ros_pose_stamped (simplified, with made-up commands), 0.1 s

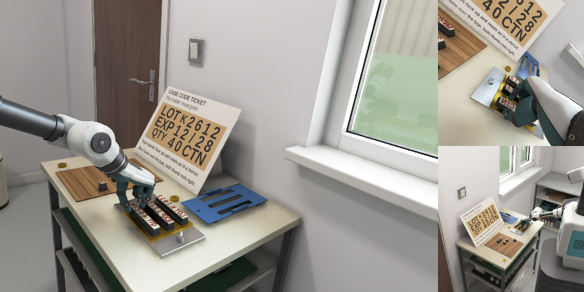R 319 -629 45, 1 0 -100, 94 -34 1, 11, tips 15 29 124, 16 65 125, 7 44 63, -10 42 56, -22 42 51. Base. Camera -184 -1095 458, 85 42 -33, 48 -87 11
pose: {position: {x: 0.3186, y: -0.6293, z: 0.0451}, orientation: {x: 0.820, y: 0.573, z: 0.002, w: 0.003}}
gripper: {position: 0.0113}
thumb: {thumb_x: 0.0151, thumb_y: 0.0287, thumb_z: 0.1240}
index: {index_x: 0.0156, index_y: 0.0655, index_z: 0.1251}
middle: {middle_x: 0.0068, middle_y: 0.0444, middle_z: 0.0633}
ring: {ring_x: -0.0102, ring_y: 0.0424, ring_z: 0.0561}
little: {little_x: -0.0220, little_y: 0.0419, little_z: 0.0510}
base: {forward: 0.0000, left: 0.0000, turn_left: 0.000}

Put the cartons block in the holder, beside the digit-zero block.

pose: {position: {x: 0.3188, y: -0.6296, z: 0.0621}, orientation: {x: 0.820, y: 0.573, z: 0.002, w: 0.003}}
gripper: {position: 0.0207}
thumb: {thumb_x: 0.0151, thumb_y: 0.0221, thumb_z: 0.1240}
index: {index_x: 0.0155, index_y: 0.0714, index_z: 0.1252}
middle: {middle_x: 0.0058, middle_y: 0.0444, middle_z: 0.0703}
ring: {ring_x: -0.0102, ring_y: 0.0394, ring_z: 0.0611}
little: {little_x: -0.0210, little_y: 0.0399, little_z: 0.0570}
